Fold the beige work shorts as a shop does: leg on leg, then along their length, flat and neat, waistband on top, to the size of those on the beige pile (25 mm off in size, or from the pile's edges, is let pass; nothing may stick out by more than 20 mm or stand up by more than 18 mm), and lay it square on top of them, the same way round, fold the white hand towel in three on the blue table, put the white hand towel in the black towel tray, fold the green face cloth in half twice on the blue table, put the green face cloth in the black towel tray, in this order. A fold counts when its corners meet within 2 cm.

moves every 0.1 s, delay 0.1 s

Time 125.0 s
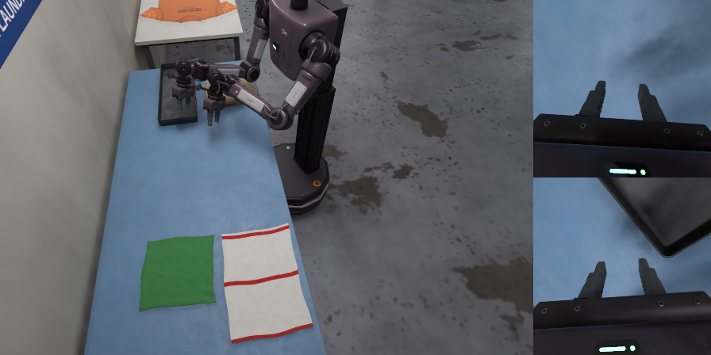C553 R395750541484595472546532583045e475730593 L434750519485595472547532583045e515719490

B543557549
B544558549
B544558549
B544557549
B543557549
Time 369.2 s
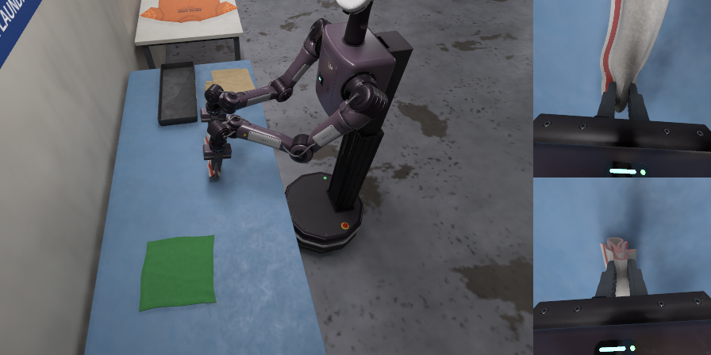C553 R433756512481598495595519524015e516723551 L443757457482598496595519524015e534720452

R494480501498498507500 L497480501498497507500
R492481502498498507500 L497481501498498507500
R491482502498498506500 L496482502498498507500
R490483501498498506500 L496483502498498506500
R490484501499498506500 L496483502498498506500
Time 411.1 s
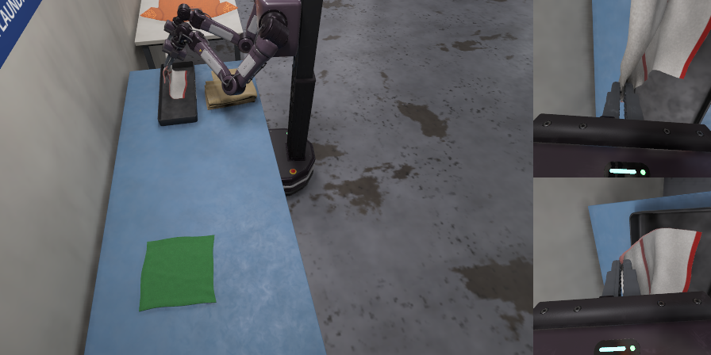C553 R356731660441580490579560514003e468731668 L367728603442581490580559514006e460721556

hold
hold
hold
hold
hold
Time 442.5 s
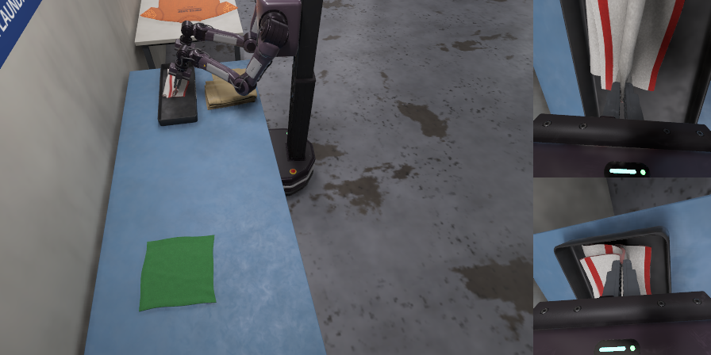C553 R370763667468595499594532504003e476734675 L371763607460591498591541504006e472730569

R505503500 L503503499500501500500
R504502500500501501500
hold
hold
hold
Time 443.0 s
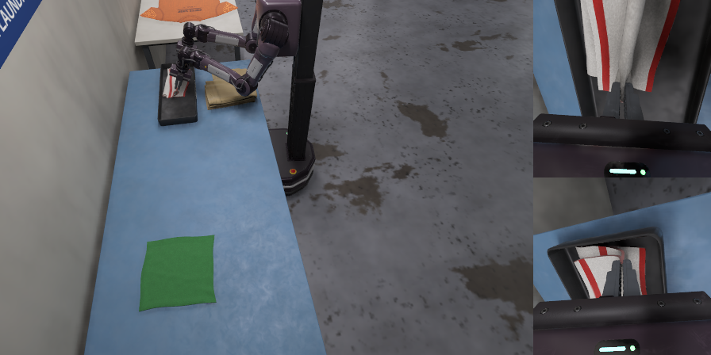C553 R372765667467594499594533503003e478735675 L372764607459591499591541503006e474730569

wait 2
L500497499
R500499500501501500500 L498494500500501501500
L497493500499502502500
R500499500500501499500 L497494500499502502500
R501499500500502499500 L497494499500502502500
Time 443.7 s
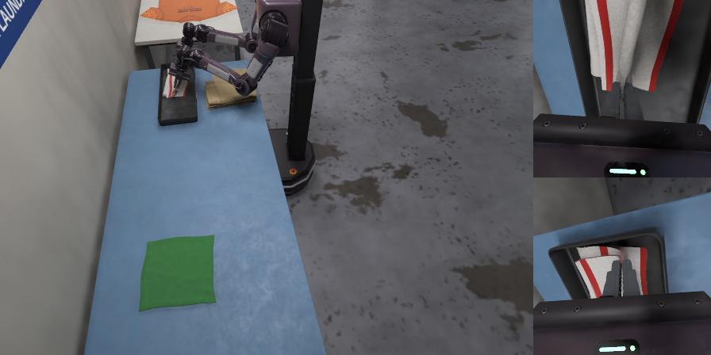C553 R371765667467594500594533503003e477735675 L371762607458591499591542501006e473730569

R501499500 L496494499500502502500e498499499
R501500500501501500500 L496496500500502502500e497498499
R500500500501502500500 L495496500500502502500
L494497500500502502500
R501499500500502500500 L493499500500502502500
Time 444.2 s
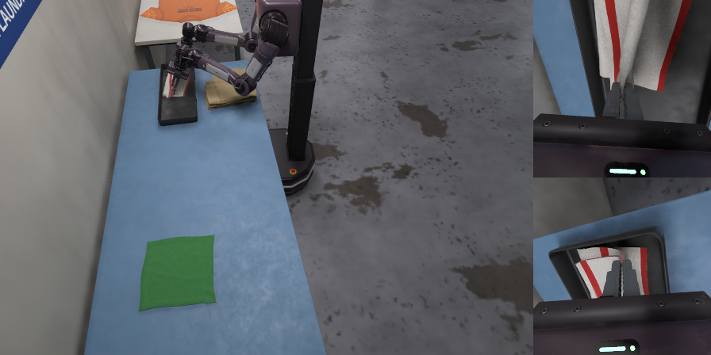C553 R371765667468595501595532500003e476734676 L368760607455589500589545498006e472729568

R501499500500502500500 L493499499500502502500
R500499500500502500500 L494498499500502503500
L497499499
L500501499500501500500
R502499500501501501500 L501502498500501499500
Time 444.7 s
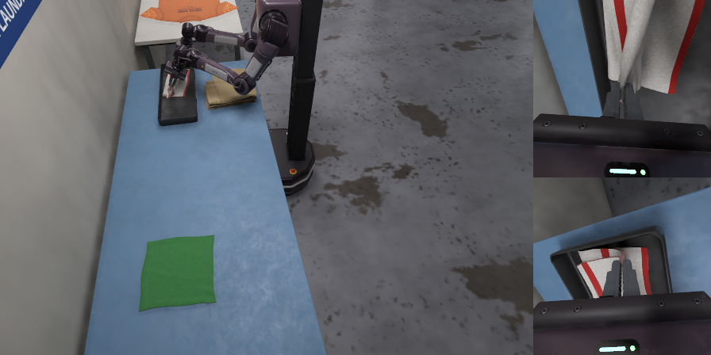C553 R371765667468595501595532497003e476734676 L364760607452588502588548495006e471729569

L502503498500500498500
R501500500500500500500 L503504498500500498500
R501500500 L503504498
R501500500 L503505498500500498500
R502500501 L503504498
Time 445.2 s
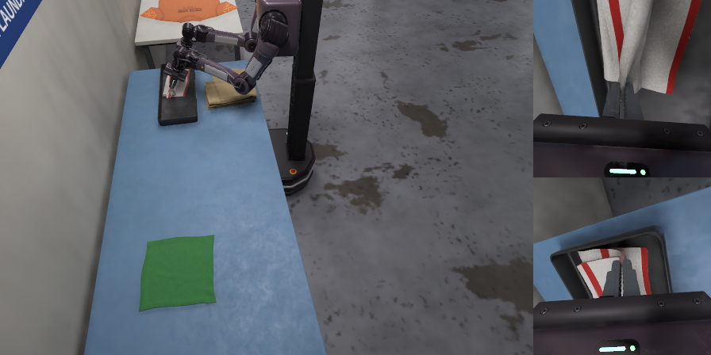C553 R371765667468595501595532497003e476734677 L365762607455589502589545495006e472729570

hold
hold
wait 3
R500499500 L500498499
R500498500 L499496499
R499498500501501500500 L499494499
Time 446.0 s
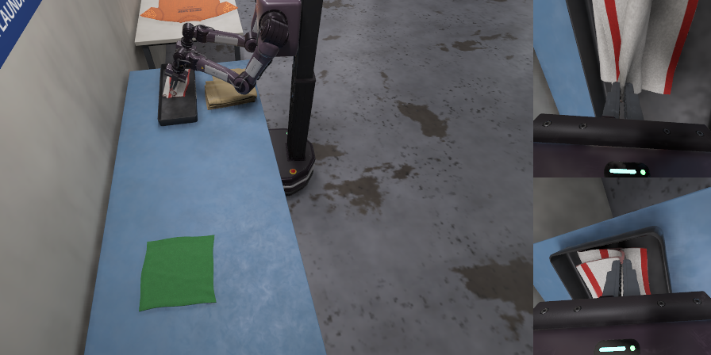C553 R371765668468595501595532497003e477734677 L365763607456590502590544495006e472729571

R499497500 L498493499
R499497500500501500500 L497493500
R498497500 L497493500
R498496499 L497492499
R498496499501501501500 L497491499
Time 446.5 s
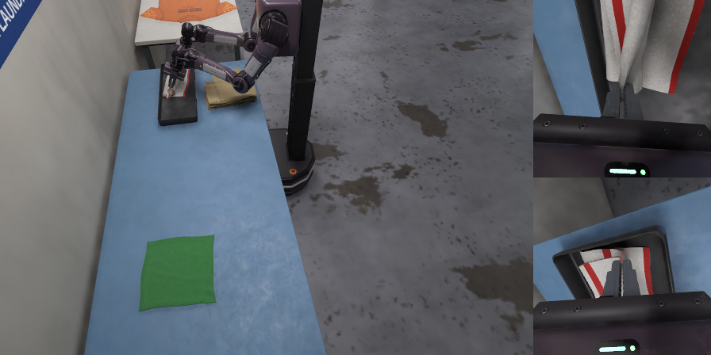C553 R370764667468595502595532496003e475734677 L363761607456590502590544495006e470728571

R499497500 L497490500
R499497500500501500500 L497491500
R498496500 L496491500
R498496499 L496491500
R498496499 L496491501
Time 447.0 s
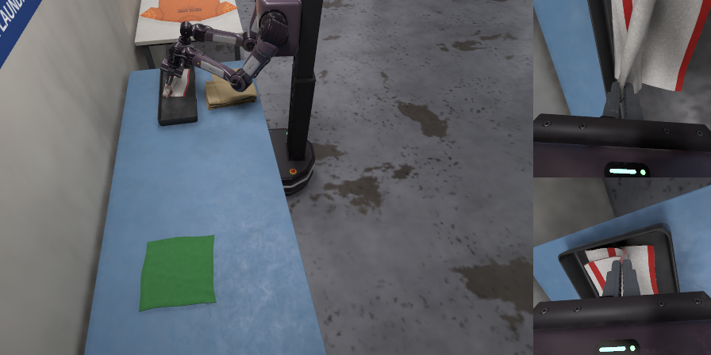C553 R368763667468595502594533494003e474733677 L361756608456590502590544495006e467726572

R499497500 L496491501
R499497500500501500500 L496491500500500501500
R499497500 L497492500
R499497499501501500500 L498493500
R499497499 L498494500
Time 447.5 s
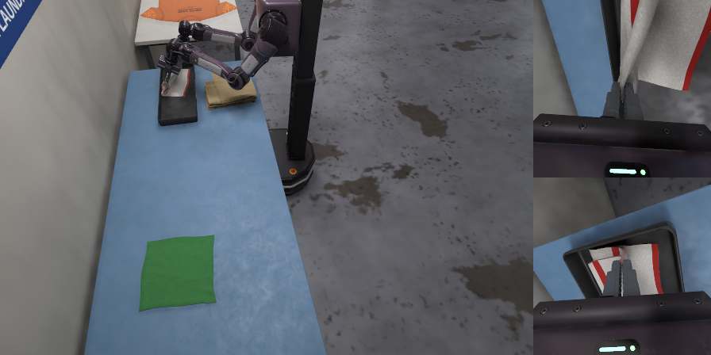C553 R367761667468595502594532493003e472733677 L358752608455590502589545495006e464724573

R499497500 L498495500
L499495500500501501500
hold
hold
L501499498
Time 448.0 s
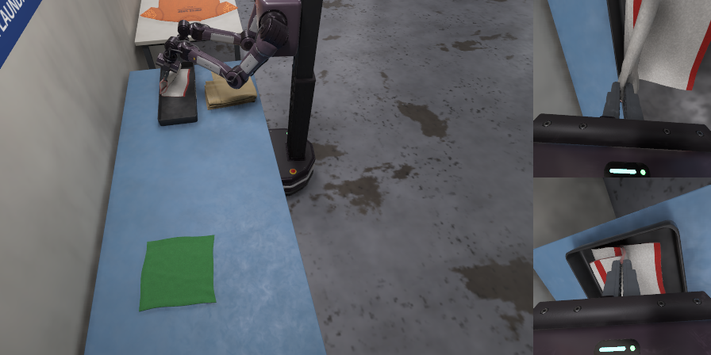C553 R366761667468595503594532493003e471732677 L357750609455589503589545494006e463723574

R501499500
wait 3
L502501499
R502500500500500500500 L503503499500499499500
R503501500 L504504499
R503501500 L504504499500500499500
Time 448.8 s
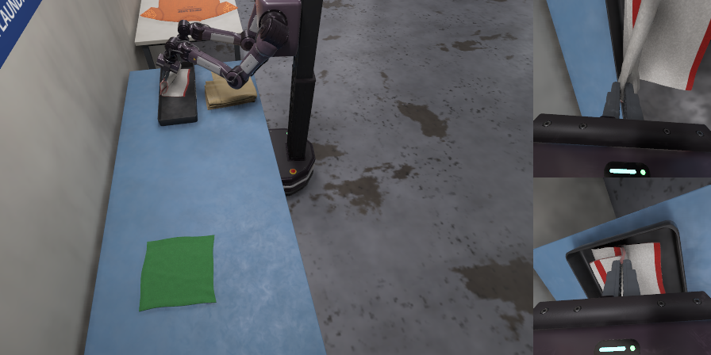C553 R366761667468595503594532493003e471732677 L357751609456590502589545495006e463723574

R504501500500499499500 L505505498
R504502500 L505506498500500498500
R504502500 L506506498
R503502500500500499500 L507506498500500498500
R504502501 L508506498499500498500
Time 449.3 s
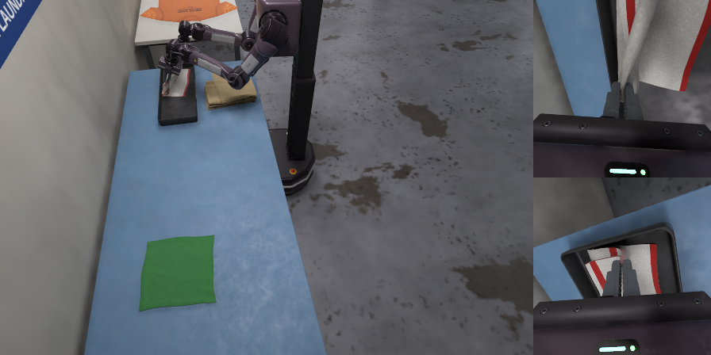C553 R368762667469595502595531494003e472733676 L359754608458591502591542495006e464724574

R504502501 L508506498499500498500
R504503500500500499500 L508506498500500497500
R503502500 L508507498500500497500
R503502500 L508507498500500497500
R504503501501500499500 L507507498500500497500
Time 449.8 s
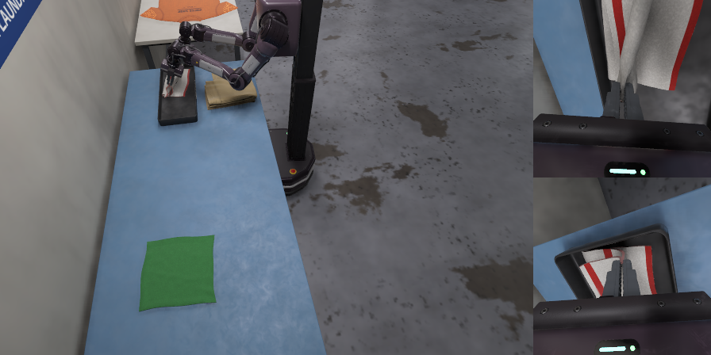C553 R369764668470596501595530494003e473733676 L363758608462593502592538495006e466725574

R504503501 L506507499500500497500
R504502501 L506507499
R504502500 L505505499500500498500
R503502500500500499500 L505504498500500498500
R503502500 L504504498500500498500
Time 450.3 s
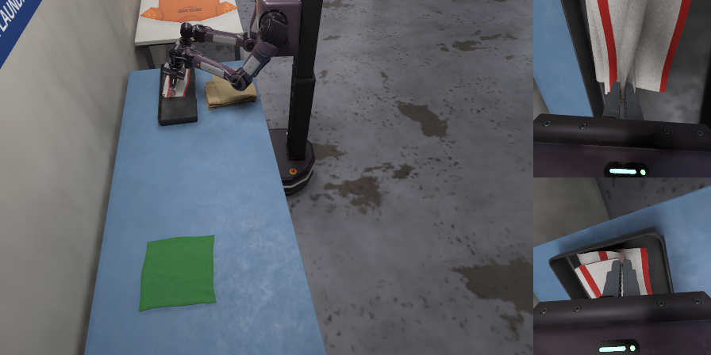C553 R371765668471596502596529494003e474733676 L366762607467594502594533495006e467726574

L503504499
R502500500 L502501499500500499500
hold
L501499499
hold
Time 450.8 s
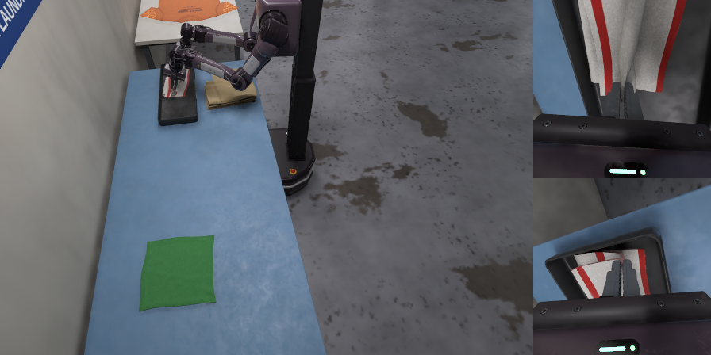C553 R371766668472596501596528494003e475734676 L367764607469595502595531495006e467726574

hold
L502499499499500499510
L503500499499500498509
L503500498500500497500
L504499499500501497516
L504499499500501498500
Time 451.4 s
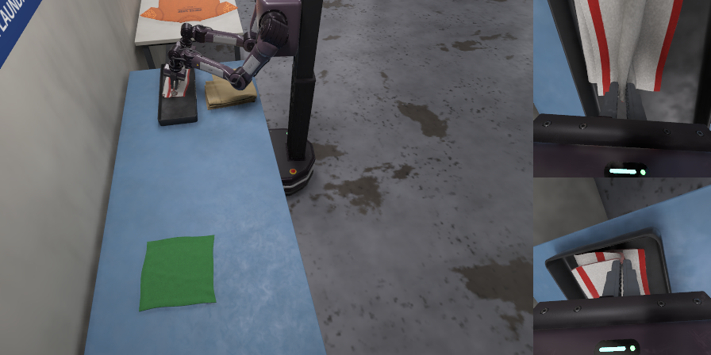C553 R371766668472596501596528494003e475734676 L367764607472596501596528495016e467725575

L505499500500500497517
L506499499500499496500
L506498499499498495528
L507498499499498494500
L507497500500499495511
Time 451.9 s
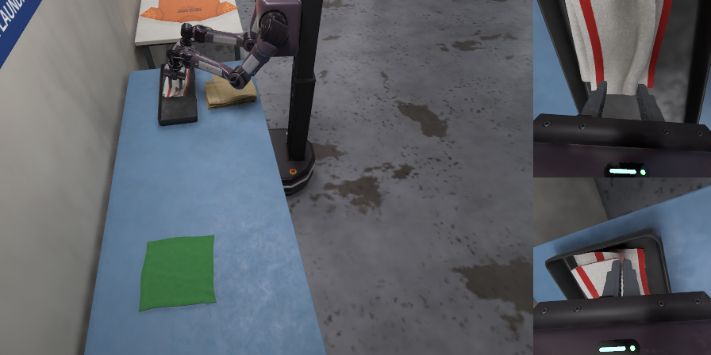C553 R371766668472596502596528494003e475734676 L370764607480598500598520496043e465724575

L507497500500499495500
L506497499500498495509
L506496499500498495500
L506495500500498496508
L505494500500498496500
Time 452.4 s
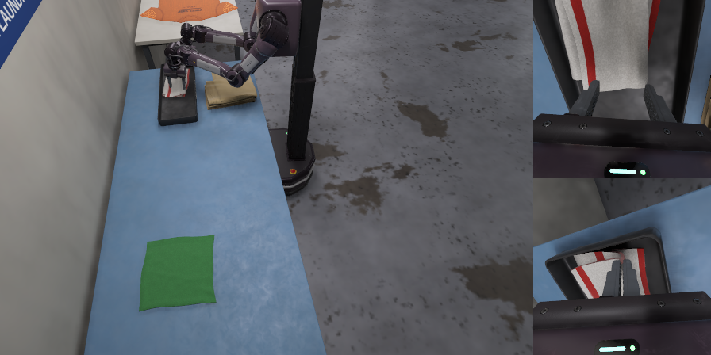C553 R371766668472596502596528494003e475734676 L373763607489599500599511499068e463722576

L505495500500498497500
L504496500500499498500
hold
hold
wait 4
R503500500500500499510
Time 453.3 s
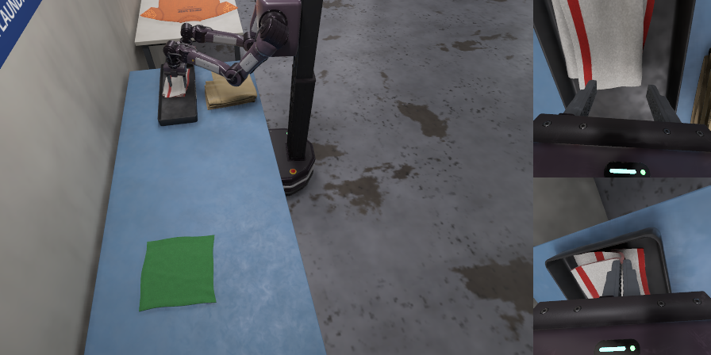C553 R371766668472596502596528494003e475734676 L374761607493600499600507501070e462721577

R504500500
R504500499500499498500
R504499499500498498516
R504499499500499497500
R504499499500499497506
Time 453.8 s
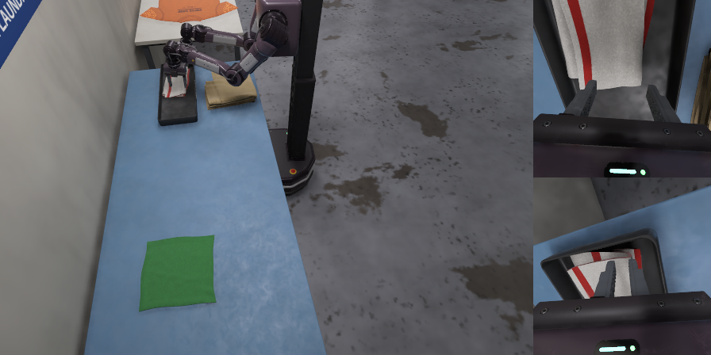C553 R372767668475597501597525496019e475734676 L374761607493600499600507501070e462721577

R503497499500498496500
R503495499500498495505
R503494499500498495500
R503494499500498495503
R502493498500498496500
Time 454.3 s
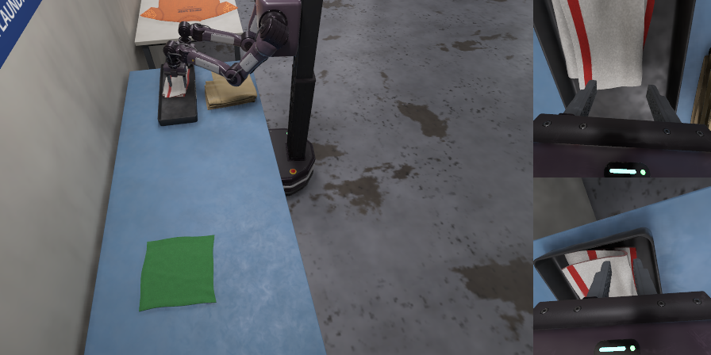C553 R374765668483599500599517499030e471732674 L374761607493600499600507501070e462721577

R500493497500498497504
R498493497500498497500
R496491497500498498503
R495491496500498498500
R495491496500498498500
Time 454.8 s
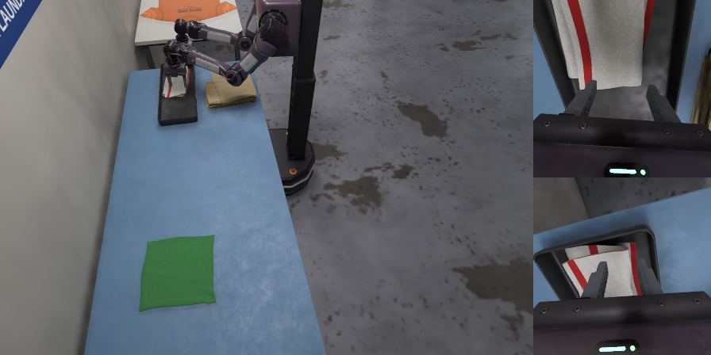C553 R373762667489599499599511503040e467730673 L374761607493600499600507501070e462721577

R497494498
hold
hold
R497499498500499500500
R492499497501498500500
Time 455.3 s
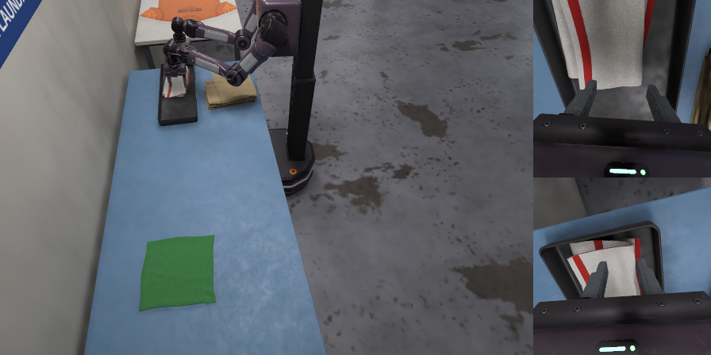C553 R371759666491600499599509504040e464728672 L374761607493600499600507501070e462721577

R488499496501498500500
R486500495500497500500
R485500494500497500500
R484500494500497500503
R483500494500496500500
